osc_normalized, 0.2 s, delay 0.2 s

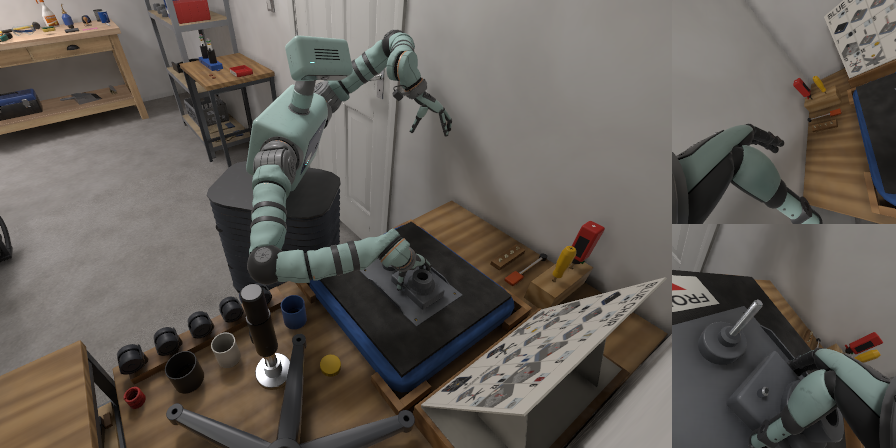R 535 -345 90, 3 -4 -100, 66 75 0, 76, tips 12 -5 104, 18 85 105, 4 82 106. L 525 -6 372, 0 0 -100, -100 -1 0, 81, tips 13 10 103, 18 -89 104, 3 -89 105. Base. Camera 525 -1029 839, -22 74 -64, 97 26 -3

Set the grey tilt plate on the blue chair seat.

[-0.003, -0.004, 0.017, -0.003, 0.004, -0.001, -0.52, 0.000, 0.000, 0.000, 0.000, 0.000, 0.000, 0.000, 0.000, 0.000, 0.000, 0.000, 0.000, 0.000, 0.000, 0.000, -1.00, 0.000, 0.000, 0.000, 0.000, 0.000, 0.000, 0.000, 0.000, 0.000, 0.000, 0.000, 0.000]
